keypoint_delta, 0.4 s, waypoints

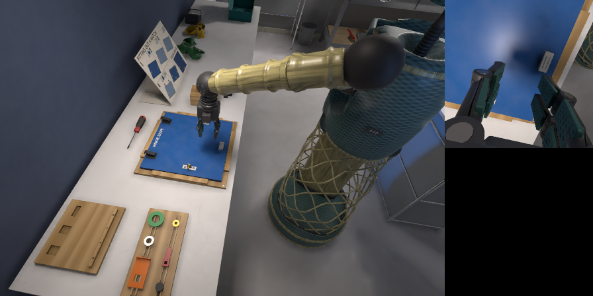R -19 724 692, 0 100 -1, 99 -1 -16, 50. Base. Camera 873, 4 77 64, 100 -5 0

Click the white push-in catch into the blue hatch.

R465463488460499506536500493 B500500500
